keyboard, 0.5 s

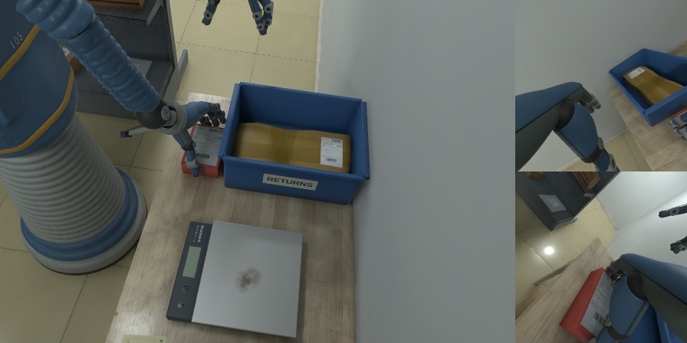R -106 970 754, 39 91 -11, 14 6 99, 154, tips 27 -32 187, 37 180 191, 7 181 192, -22 182 186. L -20 727 1072, 0 100 0, -99 0 13, 154, tips 26 17 196, 37 -167 198, 7 -168 200, -22 -169 194. Camera 1016, 6 82 56, 100 -7 0

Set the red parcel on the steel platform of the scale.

R> f3 thumb 0 7 5 middle 0 -8 5 ring 0 -9 5
